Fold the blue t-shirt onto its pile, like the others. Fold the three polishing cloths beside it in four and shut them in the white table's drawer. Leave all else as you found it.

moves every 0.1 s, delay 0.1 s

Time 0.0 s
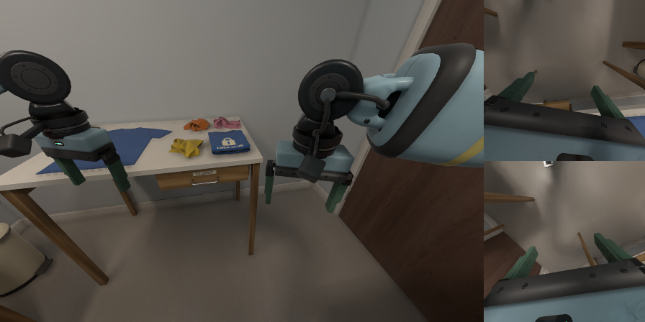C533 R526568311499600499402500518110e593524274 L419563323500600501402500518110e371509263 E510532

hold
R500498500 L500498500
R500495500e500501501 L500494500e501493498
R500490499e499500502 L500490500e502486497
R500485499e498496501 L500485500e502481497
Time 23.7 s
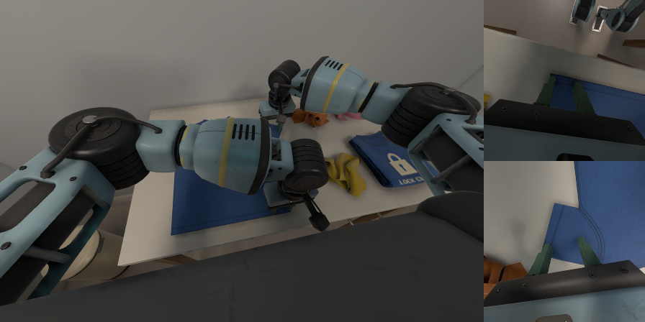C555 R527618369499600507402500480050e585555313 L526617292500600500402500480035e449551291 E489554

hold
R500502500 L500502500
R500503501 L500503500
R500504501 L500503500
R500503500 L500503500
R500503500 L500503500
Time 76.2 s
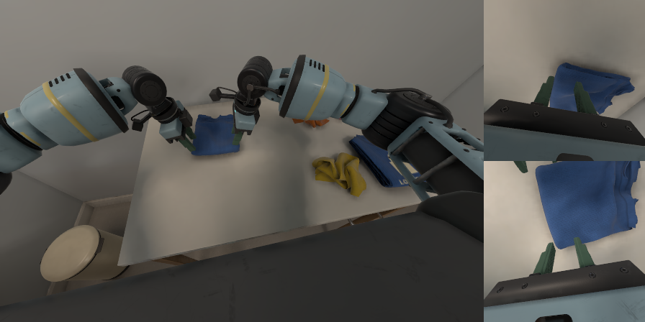C555 R491606346474596505492493599038e577558314 L458605343523597510490492599040e395552279 E489554

R499502498
hold
hold
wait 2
R501503500 L500503500
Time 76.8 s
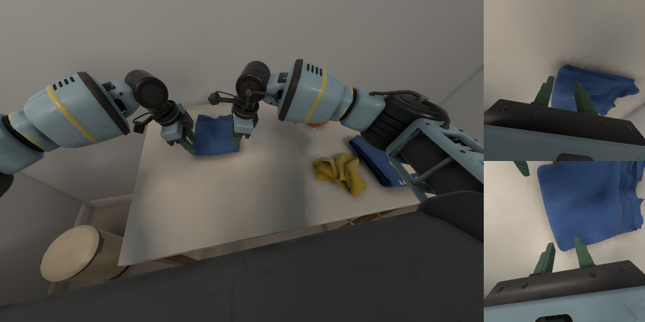C555 R491607345474596505492492599038e577559314 L458606342523597510490492599040e395552279 E489554

R501507500 L500506501
R501512500 L500510501
R501514500 L501513500
R502515499 L501515500
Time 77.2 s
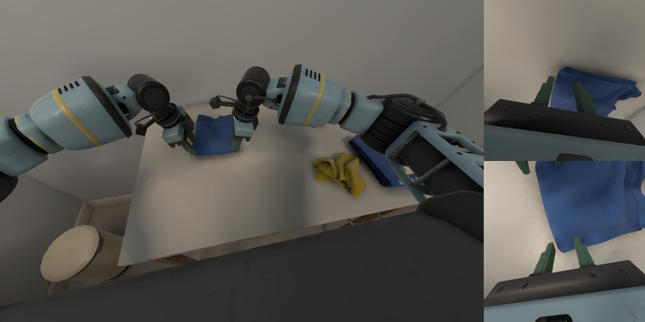C555 R491611345474597505492493599038e577561314 L458610343523597510490492599040e395554279 E489554

R502515499 L501513501501500500500
R501512500 L501510501
R501508500 L500508500
L500504500
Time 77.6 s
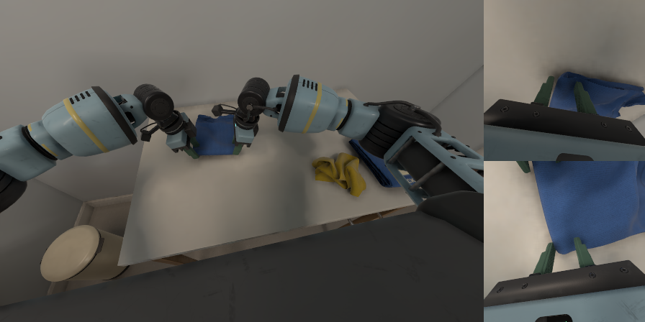C555 R492617345474596505492492599038e578564313 L458615343523597510490492599040e396557279 E489554

R500502500
R500501500
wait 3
L500501501
R500502500 L500502501
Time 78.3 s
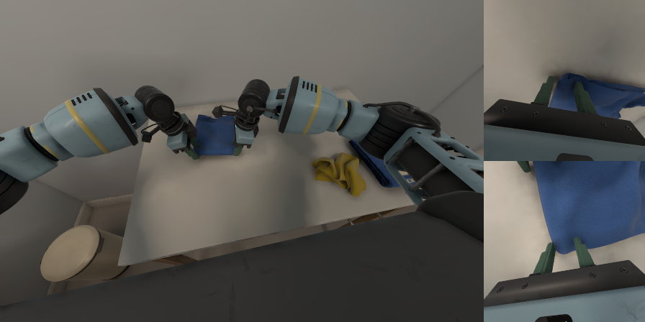C555 R492618345474596505492492599038e578564313 L459615343523597510490492599040e396557279 E489554

L501503500
R499502500 L501504500
R499502501 L501504500
hold
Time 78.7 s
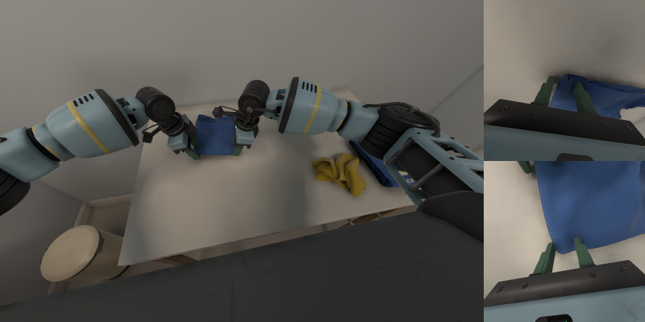C555 R492618345474596505492492599038e578565313 L459616343523597510490492599040e396558279 E489554

R500502500 L500503500
R500503500
L500504500
hold
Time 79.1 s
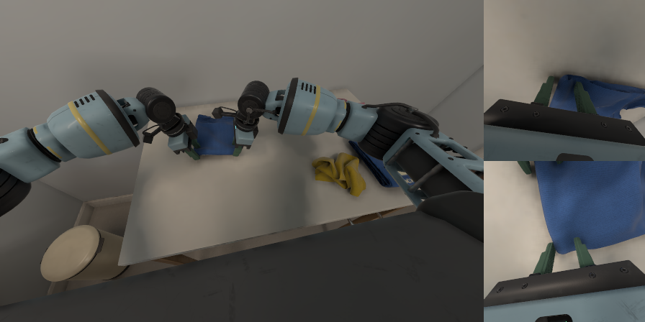C555 R492618345474596506492492599038e578565313 L459617343523597511490491599040e396558279 E489554

R499503501
hold
hold
hold
R500503500
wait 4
R500503501499500500495 L501504500499500500494
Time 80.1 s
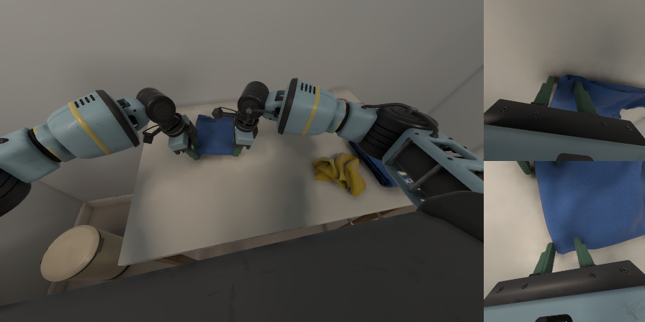C555 R491619345474596506492492599038e577565313 L459617343523597511490491599040e396558279 E489554

L501504501
R499503502499500500493 L500504501499501500495
R499503502 L500503502
R499503502500499499495 L500504502499500500493
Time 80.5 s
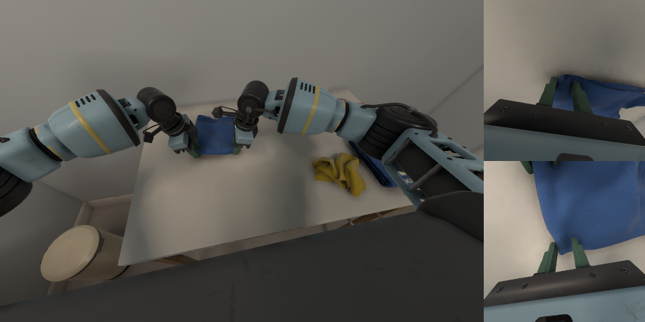C555 R491619346474596505493493599028e577565313 L459617344523597511491491599030e397558279 E489554

R500503503 L500504502
R500503502499500500495 L500504501499500500496
R500503503 L500504502
R500504503500500500494 L500504502499500500494
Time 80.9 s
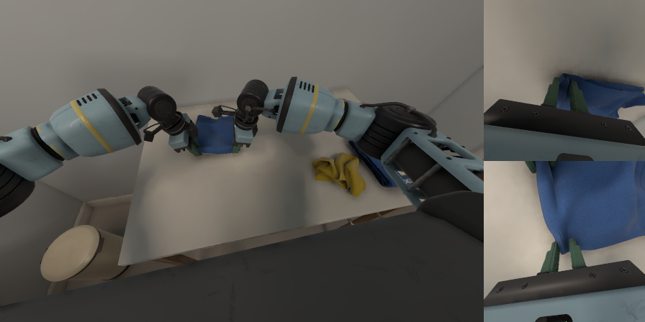C555 R491619347474596505492492599020e577565313 L459616345523597511491491599020e397558280 E489554

R499503503 L499504503
R500503502499500500494 L500504503499500500494
R500504503 L500504503
R500504503499500499494 L499504502499500500494
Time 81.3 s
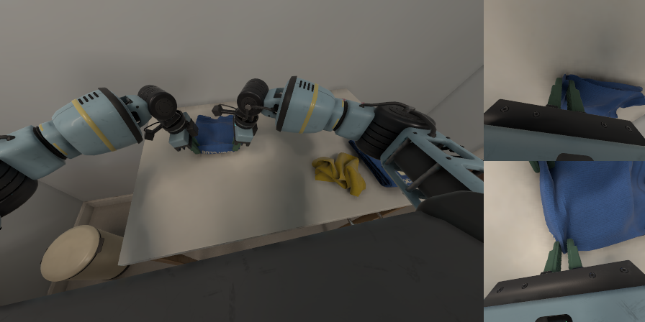C555 R491618348474596505492492599013e576565314 L459616346523597511491491599011e398558280 E489554

R500503503500500499494 L499504502499500500495
R500504503500500500495 L499504503
R500504503500500500495
L500505501500500500500
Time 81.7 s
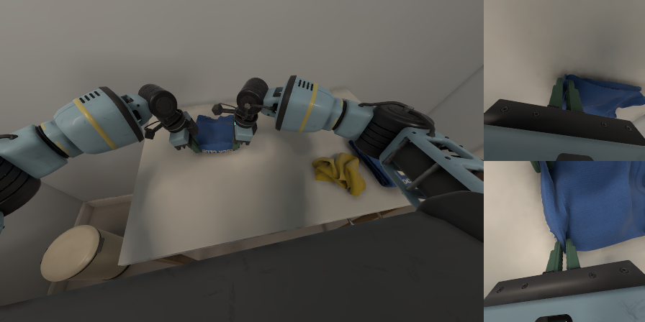C554 R491618349474596505492493599008e576565314 L459616347523597510491492599008e399558281 E489554

hold
hold
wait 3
R500498503 L499499502498500500500
R501491504499500499500 L499492503
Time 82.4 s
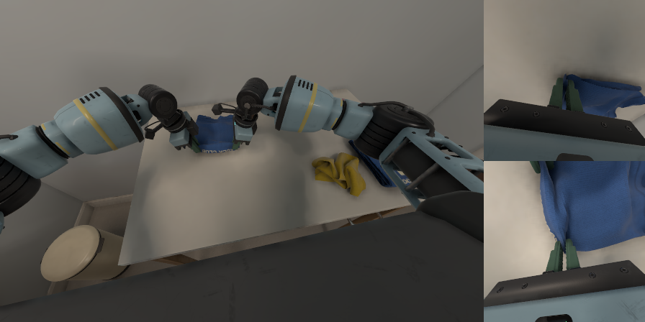C554 R491618349474596505492492599008e575565314 L459616347523597511491491599008e399558281 E489554

R500482505 L498483505498500500500
R499474506499500499500 L498475507497500499500
R500472506498500499500 L499472507497500499500
R500473507498500499500 L499474507497500500500
